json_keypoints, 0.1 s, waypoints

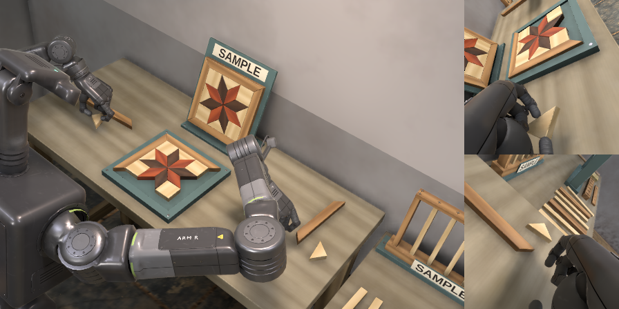R 505 -376 48, 0 1 -100, 10 -99 -1, 31, tips 16 15 108, 16 79 109, 6 44 74, -10 40 66, -21 39 59. L 461 237 56, 0 1 -100, -31 95 1, 17, tips 17 -25 107, 17 -68 108, 7 -45 63, -10 -42 56, -22 -42 51. Base. Camera -311 -770 1074, 62 41 -67, 63 -77 10
{"right": {"points": [505.1, -376.8, 167.8, 502.8, -350.3, 48.0, 508.2, -401.2, 47.6], "thumb": [15.8, 15.0, 107.9], "index": [16.1, 78.7, 108.6], "middle": [6.3, 43.8, 73.8], "ring": [-9.8, 39.9, 65.8], "little": [-21.1, 39.1, 59.4]}, "left": {"points": [461.9, 236.4, 176.4, 455.6, 255.0, 56.6, 467.1, 219.8, 56.3], "thumb": [17.2, -24.7, 106.7], "index": [17.0, -68.5, 107.7], "middle": [6.5, -45.2, 62.5], "ring": [-9.8, -42.0, 55.9], "little": [-22.1, -42.0, 50.6]}, "base": [0.0, 0.0, 0.000]}

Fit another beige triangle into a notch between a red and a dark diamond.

{"right": {"points": [525.7, -453.3, 165.3, 524.3, -427.3, 45.4, 529.3, -478.3, 45.2], "thumb": [16.2, 14.6, 108.1], "index": [16.2, 78.0, 107.7], "middle": [6.3, 43.9, 73.3], "ring": [-9.8, 40.5, 65.2], "little": [-21.6, 39.1, 59.6]}, "left": {"points": [468.3, 133.3, 176.4, 464.7, 144.2, 56.5, 471.0, 123.8, 56.3], "thumb": [17.2, -31.7, 103.9], "index": [18.1, -61.0, 105.0], "middle": [6.5, -44.3, 63.0], "ring": [-9.9, -42.2, 55.8], "little": [-21.5, -41.1, 51.1]}, "base": [-0.1, -0.2, 0.000]}
